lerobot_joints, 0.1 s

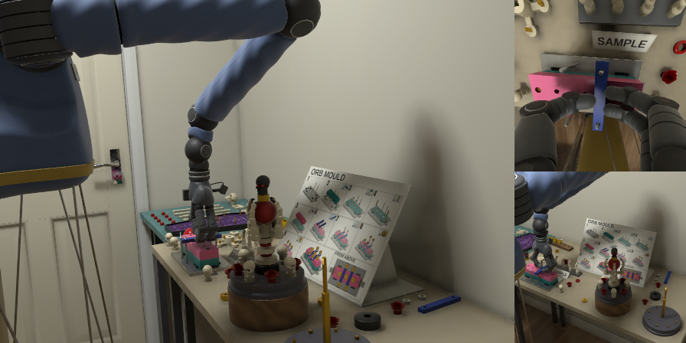R joints 96 7 -128 123 -53 -13 -71, 469 54 77, -2 4 -100, 1 -100 -4, 11, tips 0 -18 157, 15 16 159, -15 16 159. Torso joints 838. Base. Camera 53 -1442 505, 37 92 -15, 92 -38 -5
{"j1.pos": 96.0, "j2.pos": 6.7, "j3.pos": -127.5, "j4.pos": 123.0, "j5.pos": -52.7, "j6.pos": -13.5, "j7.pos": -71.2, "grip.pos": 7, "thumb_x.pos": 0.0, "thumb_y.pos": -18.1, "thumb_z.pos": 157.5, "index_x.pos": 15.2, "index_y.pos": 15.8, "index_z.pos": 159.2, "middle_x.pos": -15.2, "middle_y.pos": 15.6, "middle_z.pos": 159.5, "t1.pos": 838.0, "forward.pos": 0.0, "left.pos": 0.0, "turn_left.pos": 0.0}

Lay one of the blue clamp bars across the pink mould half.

{"j1.pos": 95.4, "j2.pos": 6.6, "j3.pos": -127.8, "j4.pos": 122.6, "j5.pos": -52.4, "j6.pos": -14.0, "j7.pos": -71.6, "grip.pos": 0, "thumb_x.pos": 0.0, "thumb_y.pos": 0.6, "thumb_z.pos": 146.0, "index_x.pos": 15.2, "index_y.pos": 0.1, "index_z.pos": 150.5, "middle_x.pos": -15.2, "middle_y.pos": -1.4, "middle_z.pos": 149.5, "t1.pos": 838.0, "forward.pos": 0.0, "left.pos": 0.0, "turn_left.pos": 0.0}
